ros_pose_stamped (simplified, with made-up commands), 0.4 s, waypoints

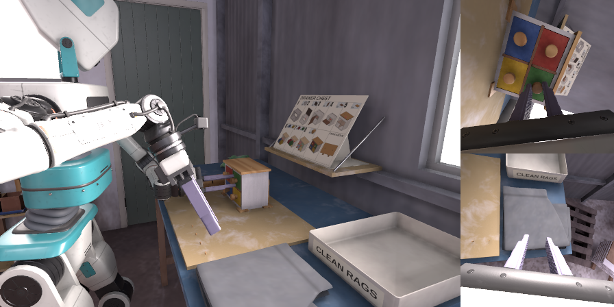R 451 -362 183, 45 -14 -88, 1 -99 15, 40. L 565 89 118, 98 20 0, -9 46 88, 25. Base. Camera 411 -871 448, 15 96 -22, 99 -16 0
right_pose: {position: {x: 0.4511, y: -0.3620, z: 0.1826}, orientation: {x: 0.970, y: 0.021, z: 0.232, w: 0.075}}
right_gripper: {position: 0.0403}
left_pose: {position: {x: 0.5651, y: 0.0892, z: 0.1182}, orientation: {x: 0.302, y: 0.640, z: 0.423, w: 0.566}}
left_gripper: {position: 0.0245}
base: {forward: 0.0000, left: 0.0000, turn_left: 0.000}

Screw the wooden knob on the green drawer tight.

right_pose: {position: {x: 0.4510, y: -0.3621, z: 0.1825}, orientation: {x: 0.970, y: 0.021, z: 0.232, w: 0.075}}
left_pose: {position: {x: 0.5655, y: 0.0893, z: 0.1177}, orientation: {x: 0.449, y: 0.545, z: 0.550, w: 0.446}}
left_gripper: {position: 0.0198}
base: {forward: 0.0000, left: 0.0001, turn_left: 0.000}
